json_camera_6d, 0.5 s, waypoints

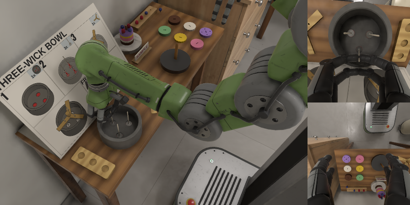R 262 -339 945, -1 57 82, -51 70 -50, 126, tips 18 -74 147, 18 74 147, -18 74 147, -18 -74 147. L -154 35 862, -1 57 82, -48 71 -51, 0, tips 18 7 130, 18 -7 130, -18 -5 129, -18 5 129. Base. Camera 793, 1 -57 -82
{"right": {"position": [0.262, -0.339, 0.945], "rotation": [0.862, 0.421, -0.282, -0.507, 0.702, -0.501], "gripper": 0.126, "thumb": [0.018, -0.074, 0.147], "index": [0.018, 0.074, 0.147], "middle": [-0.018, 0.074, 0.147], "ring": [-0.018, -0.074, 0.147]}, "left": {"position": [-0.154, 0.035, 0.862], "rotation": [0.876, 0.401, -0.268, -0.482, 0.714, -0.508], "gripper": 0.000, "thumb": [0.018, 0.007, 0.130], "index": [0.018, -0.007, 0.130], "middle": [-0.018, -0.005, 0.129], "ring": [-0.018, 0.005, 0.129]}, "base": [0.000, 0.000, 0.000]}

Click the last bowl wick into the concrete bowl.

{"right": {"position": [0.262, -0.338, 0.945], "rotation": [0.862, 0.422, -0.281, -0.507, 0.702, -0.501], "gripper": 0.126, "thumb": [0.018, -0.074, 0.147], "index": [0.018, 0.074, 0.147], "middle": [-0.018, 0.074, 0.147], "ring": [-0.018, -0.074, 0.147]}, "left": {"position": [-0.153, 0.030, 0.854], "rotation": [0.876, 0.403, -0.265, -0.482, 0.714, -0.508], "gripper": 0.000, "thumb": [0.018, 0.004, 0.128], "index": [0.018, -0.003, 0.128], "middle": [-0.018, -0.003, 0.129], "ring": [-0.018, 0.003, 0.128]}, "base": [0.000, 0.000, 0.000]}
